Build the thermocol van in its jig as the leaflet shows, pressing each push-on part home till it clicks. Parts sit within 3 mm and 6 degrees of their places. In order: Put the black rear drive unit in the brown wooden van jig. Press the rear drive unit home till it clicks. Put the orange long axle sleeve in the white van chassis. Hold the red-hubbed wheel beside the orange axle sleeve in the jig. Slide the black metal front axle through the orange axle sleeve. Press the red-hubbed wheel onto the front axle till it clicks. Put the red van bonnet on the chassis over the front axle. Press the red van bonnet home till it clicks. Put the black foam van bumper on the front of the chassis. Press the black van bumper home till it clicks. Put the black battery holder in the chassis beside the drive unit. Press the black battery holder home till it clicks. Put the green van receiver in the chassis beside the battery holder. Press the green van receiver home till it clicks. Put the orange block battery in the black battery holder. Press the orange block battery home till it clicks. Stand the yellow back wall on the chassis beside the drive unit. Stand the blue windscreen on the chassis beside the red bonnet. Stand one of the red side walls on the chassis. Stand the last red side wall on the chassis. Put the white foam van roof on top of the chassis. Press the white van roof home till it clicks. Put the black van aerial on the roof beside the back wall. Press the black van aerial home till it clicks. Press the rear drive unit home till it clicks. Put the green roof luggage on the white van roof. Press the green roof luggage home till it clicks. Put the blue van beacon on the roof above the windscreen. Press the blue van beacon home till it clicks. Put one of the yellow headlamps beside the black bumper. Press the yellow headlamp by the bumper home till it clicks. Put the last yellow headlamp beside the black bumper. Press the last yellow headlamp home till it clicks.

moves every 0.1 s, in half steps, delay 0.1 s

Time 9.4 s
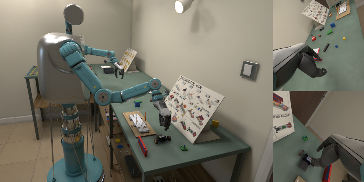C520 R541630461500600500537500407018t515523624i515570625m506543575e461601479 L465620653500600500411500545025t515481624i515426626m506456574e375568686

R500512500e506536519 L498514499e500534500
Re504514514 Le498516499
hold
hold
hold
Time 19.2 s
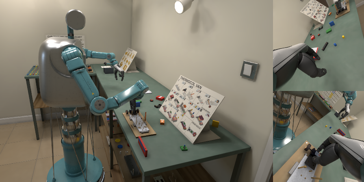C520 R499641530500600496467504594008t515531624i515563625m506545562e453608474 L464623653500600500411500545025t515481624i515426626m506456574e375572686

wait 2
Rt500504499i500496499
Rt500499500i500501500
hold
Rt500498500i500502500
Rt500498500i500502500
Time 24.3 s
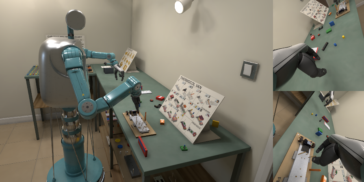C520 R507628517522598497513500599009t515529624i515564625m506543574e442606459 L464623653500600500411500545025t515481624i515426626m506456574e375573686

R517486495496532486500
R518486496496532486500e487514512
R518488496495532485500e490516518
R520490497493532485500
R520490497493532485500
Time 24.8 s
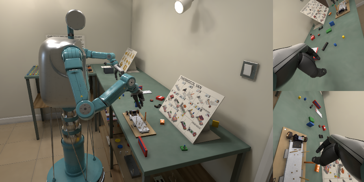C520 R513624515533593483545501589009t515529624i515564625m506543574e439609462 L464623653500600500411500545025t515481624i515426626m506456574e375573686

R522490497492532487500
R522492497492532487500
R523492495492532487500
R523494495489532488500
R524496498489532490500
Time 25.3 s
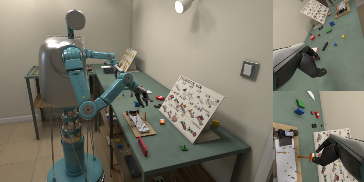C520 R519622514535587467567501574009t515529624i515564625m506543574e441613469 L464623653500600500411500545025t515481624i515426626m506456574e375573686

R525496496489532490500
R525496496489532490500
R525498496487532489500
R527498497486532491500
R527500497486532493500
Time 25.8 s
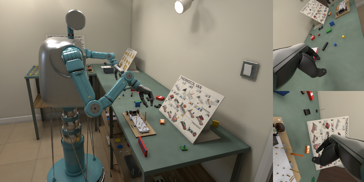C520 R526620512529579446588501547009t515529624i515564625m506543574e446614480 L464623653500600500411500545025t515481624i515426626m506456574e375573686

R527502497486532493500
R527502497486532493500
R527504495485532495500
R527506495487532495500
R527508497487532495500
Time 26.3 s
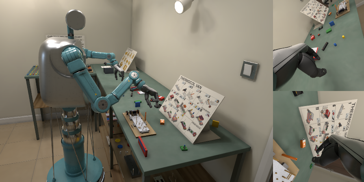C520 R532621510515570430598501522009t515529624i515564625m506543574e454613491 L464623653500600500411500545025t515481624i515426626m506456574e375573686

R525510496486530497500
R518512498488524498500
R511510500492516499500
R504504499496508499500
R503502499
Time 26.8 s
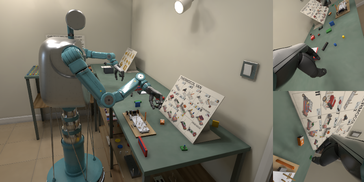C520 R536623509502563423600500502009t515529624i515564625m506543574e459610499 L465623653500600500411500545025t515481624i515426626m506456574e375573686

R500502500500500500500
hold
B499501500
R500500500 B494508500
B485519500
B477529500
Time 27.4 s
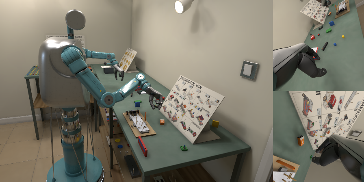C520 R534624510501564423600500502009t515529624i515564625m506543574e455610502 L463623654500600500411500545025t515481624i515426626m506456574e371573689

B475533500
B478528500
B487516500
hold
hold
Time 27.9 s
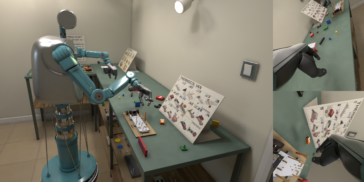C520 R519623520502563423600500502009t515529624i515564625m506543574e442610510 L447623664500600500410500545025t515481624i515426626m506456574e358573697

hold
hold
hold
hold
hold
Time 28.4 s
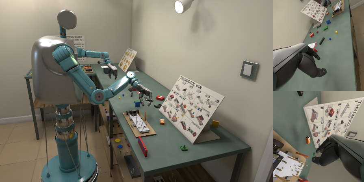C520 R520623519502563423600500502009t515529624i515564625m506543574e443610510 L448623664500600500411500545025t515481624i515426626m506456574e359573697

R500522500
R500542500502500501500
R500534500
R500512500
hold
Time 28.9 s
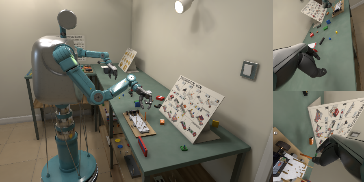C520 R520629519501564423600500502009t515529624i515564625m506543574e441611510 L448623664500600500411500545025t515481624i515426626m506456574e359573697

hold
hold
R498508489500498500500
R498516476501496498500
R498522470
R500522470
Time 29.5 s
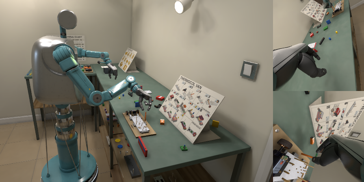C520 R520632516503564424600500504009t515529624i515564625m506543574e439613506 L448623664500600500411500545025t515481624i515426626m506456574e359573697

R502520477
R501514485
R499508491
hold
hold
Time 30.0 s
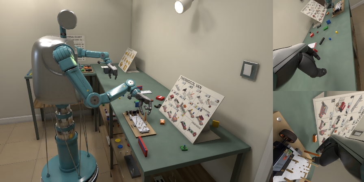C520 R520635511503564423600500504009t515529624i515564625m506543574e437613503 L448623664500600500411500545025t515481624i515426626m506456574e359573697

hold
Rt500506500i501495500
hold
Ri501494500
Rt500505500i500494500
Rt500505500i500495500
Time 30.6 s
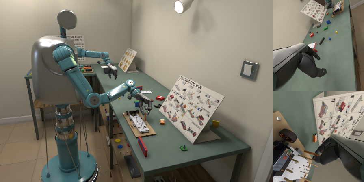C520 R520635511503564424600500504000t515535624i516558626m506543574e437613503 L448623664500600500411500545025t515481624i515426626m506456574e359573697

Ri501494500
Rt500501500i501496500
Rt500504498i501495498m500500499
R500498500m500500497
R500492500t501508498i501494498
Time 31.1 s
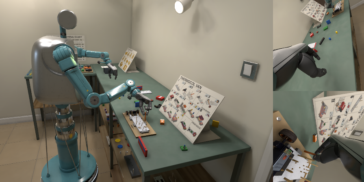C520 R520635512503564424600500504000t515537624i516555626m506543573e437613503 L448623664500600500411500545025t515481624i515426626m506456574e359573697

R500486500t501507499m500500497
R500482500
R500482500m500500497
R501482498
R501480498
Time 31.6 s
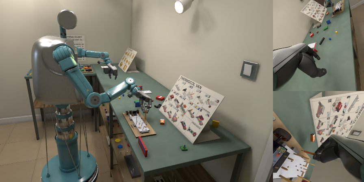C520 R520631511503564424600500504000t515538625i517555626m506544569e438613503 L448623664500600500411500545025t515481624i515426626m506456574e359573697

R500478500
R500478500504502501500
R501476498510510501500
R501472496519516500500
R501472492523520500500
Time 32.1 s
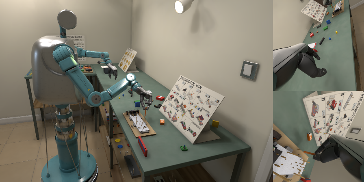C520 R520625511498570429600500498000t515538625i517555626m506543568e441611505 L448623664500600500411500545025t515481624i515426626m506456574e359573697

R499472485526522499500
R496474482527524497500
R495476479527524495500
R494480475527524495500
R493484472525524494500
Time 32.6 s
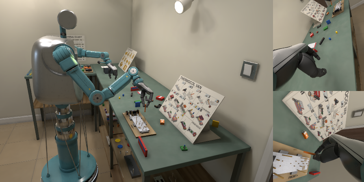C520 R518618506487587453597500474000t515538625i517555626m506543568e443609507 L448623664500600500411500545025t515481624i515426626m506456574e359573697

R492488469526524492500
R492492469526524492500
R490496469525524490500
R490498469523524489500
R490500469523524489500
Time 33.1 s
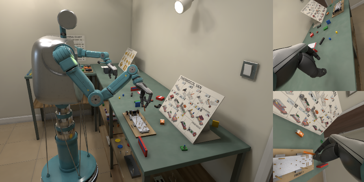C520 R516617500488596475589500455000t515538625i517555626m506543568e442610506 L448623664500600500411500545025t515481624i515426626m506456574e359573697

R490502469524524487500
R489506471522524485500
R489508471522522485500
R487510470522522485500e476514496
R488512473521524482500
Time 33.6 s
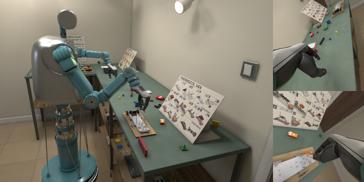C520 R513619492498600499578500437000t515538625i517555626m506543568e437614506 L448623664500600500411500545025t515481624i515426626m506456574e359573697

R488514474519524481500e469518498
R489518477519524481500e466518488
R489520477517524481500e462518480
R491522478516524478500e456518480
R490524481516524478500e453518483
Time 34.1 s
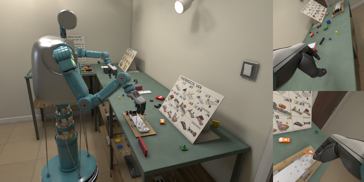C520 R511623487518597514561500421000t515538625i517555626m506543568e427619503 L448623663500600500411500545025t515481624i515426626m506456574e359573697

R490524486516522478500e450516485
R491526488515522476500e447514488
R493528489515524476500e446514491
R493530491513524475500e447512494
R494532494511522476500e449510495
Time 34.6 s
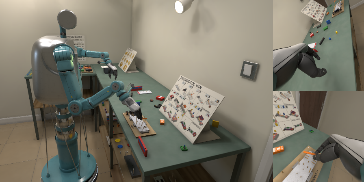C520 R509630484543588520543500410000t515538625i517555626m506543568e413622500 L448623664500600500411500545025t515481624i515426626m506456574e359573697

R494538498510520478500e451508495
R496542501508516484500e459504490
R497542501e472500477
R501530498e485498476
R500516500500500500500e494498487
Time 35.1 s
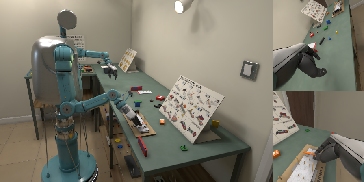C520 R509640483555581519533500406000t515538625i517555626m506543568e404623497 L448623663500600500411500545025t515481624i515426626m506456574e359573697

R500502500
hold
hold
hold
R500506500501506498500
R499510502499512496500e495502507
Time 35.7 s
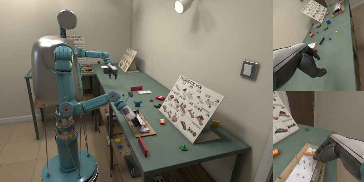C520 R509641483556581519531500405000t515538625i517555626m506543568e404623497 L448623664500600500411500545025t515481624i515426626m506456574e359573697

R499510504e496500494
R500508500501504498500e497498484
R501508498e498496482
R500506500e498496482
hold
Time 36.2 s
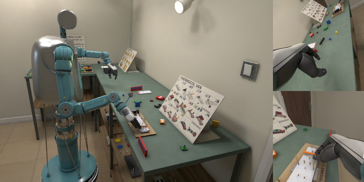C520 R509642483558580516527500404000t516538625i517555626m506543568e403623494 L448623664500600500411500545025t515481624i515426626m506456574e359573697

hold
hold
R500500500500500500500
hold
hold
hold
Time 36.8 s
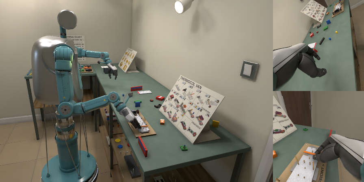C520 R509642483558580516527500404000t516538625i517555626m506543568e403623493 L448623664500600500411500545025t515481624i515426626m506456574e359573697

Rt500503499i500496499
Rt500501500i500499500
Rt500499500i500501500
Rt500498500i500501500
Rt500497500i500502500
Rt500497500i500503500
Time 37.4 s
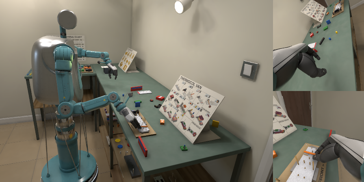C520 R509642483558580516527500404000t516537625i516557627m506543568e403623493 L448623664500600500411500545025t515481624i515426626m506456574e359573697

Rt499493499i499506499m500500502
Rt499493499i499505499
Rt499494499i499503499m500500502
Rm500500502
Rm500500502
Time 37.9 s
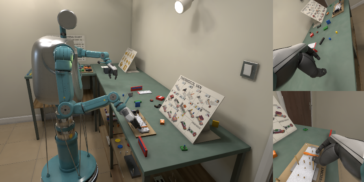C520 R509642483558580516527500404008t515530624i516562626m506544570e403623493 L448623664500600500411500545025t515481624i515426626m506456574e359573697

R500498500t499500500m500500502
R500492500m500500503
R502484501t500504500i500496499m500500501
R500482500m500500498
R500490500t500502500i500501500m500500501
